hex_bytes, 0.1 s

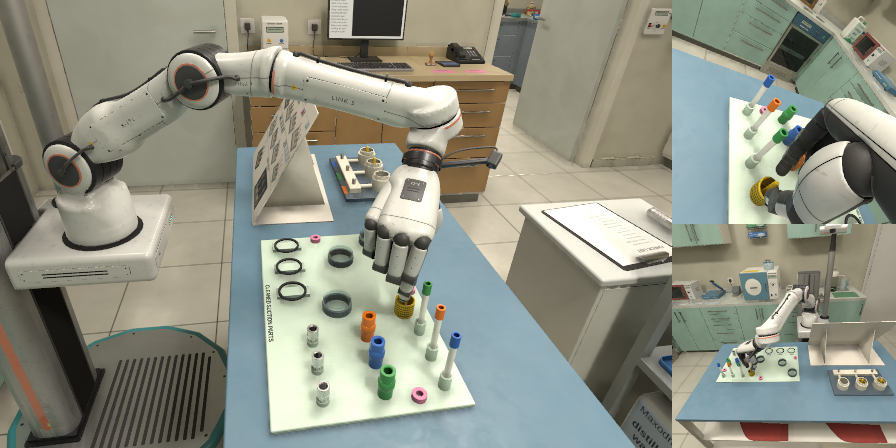R 138 468 581, -3 100 -6, -35 -6 -93, 8, tips 22 45 177, 22 87 178, 9 61 106, -14 57 94, -30 56 85. Base. Camera 541, 2 52 86, 100 -4 0

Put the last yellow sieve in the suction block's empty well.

806802821800800800F18800800800800800800800800800800800800800800800800800800
